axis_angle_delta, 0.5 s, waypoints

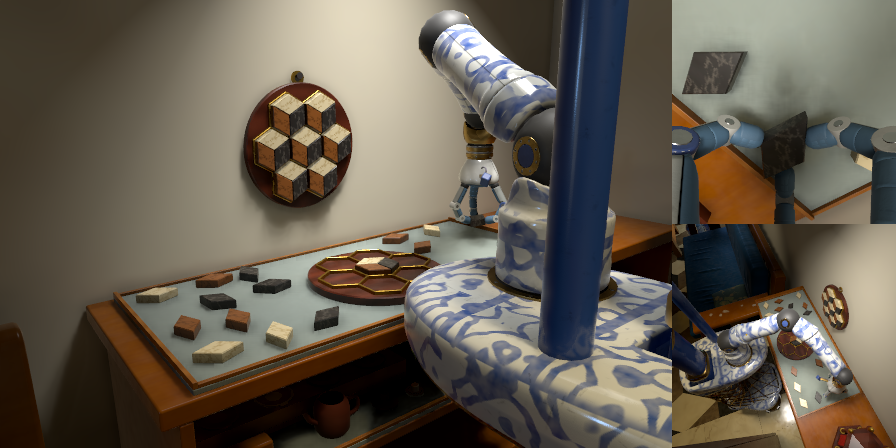R 490 -355 46, 0 0 -100, 94 35 0, 38, tips 0 -27 133, 23 14 132, -22 14 133. Base. Camera -343 622 374, 79 -55 -25, -58 -82 -3

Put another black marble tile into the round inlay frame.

position: -5.5 17.5 2.1; rotation: 0.01 0.00 1.00 25.7; gripper: 2.3; thumb: 0.0 0.3 -0.1; index: -0.3 -0.2 -0.2; middle: 0.4 -0.3 -0.2
base: 0.0 0.0 0.0
